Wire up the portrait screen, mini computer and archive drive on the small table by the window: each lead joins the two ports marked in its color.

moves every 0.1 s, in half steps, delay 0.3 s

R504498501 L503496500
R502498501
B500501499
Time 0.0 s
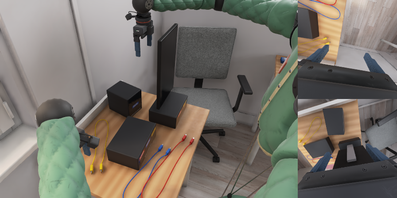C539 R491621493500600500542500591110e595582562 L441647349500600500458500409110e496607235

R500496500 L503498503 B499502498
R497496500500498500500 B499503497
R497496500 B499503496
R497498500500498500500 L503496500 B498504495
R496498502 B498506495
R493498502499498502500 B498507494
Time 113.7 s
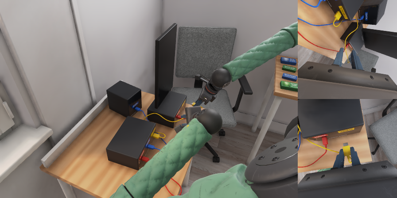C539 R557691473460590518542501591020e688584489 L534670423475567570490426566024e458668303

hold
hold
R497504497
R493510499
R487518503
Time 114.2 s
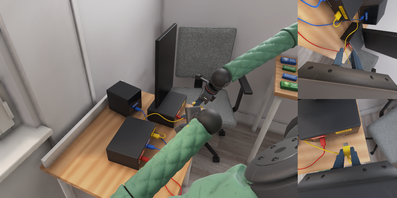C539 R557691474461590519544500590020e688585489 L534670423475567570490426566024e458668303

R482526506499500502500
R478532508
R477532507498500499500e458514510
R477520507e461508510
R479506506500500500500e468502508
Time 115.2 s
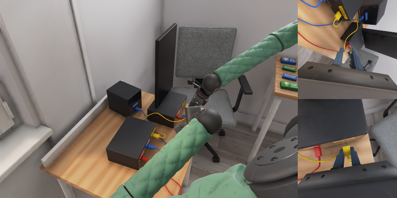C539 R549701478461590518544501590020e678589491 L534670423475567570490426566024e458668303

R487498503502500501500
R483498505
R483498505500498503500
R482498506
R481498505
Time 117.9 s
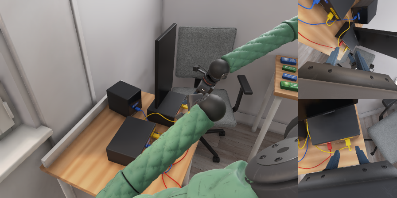C539 R554678476460590518543501590049e689578489 L534654423475567570490426567050e456664312

R494460498e496484502
R497484497
hold
hold
R500496497
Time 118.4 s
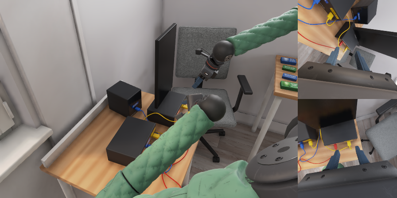C539 R554658476460590518543501590049e693569488 L533655423475567570490426567050e456663312

hold
hold
hold
hold
hold
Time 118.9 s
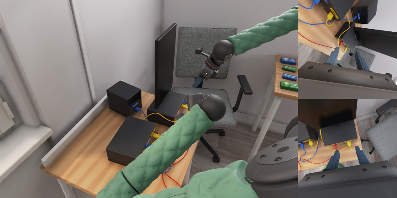C539 R554658476460590518543501590049e693568488 L534655423475567570490426567050e456664312

hold
hold
hold
hold
hold
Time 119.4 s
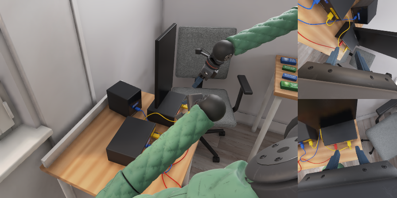C539 R554658476460590518543501590049e693568488 L534655423475567570490426567050e456664312

done
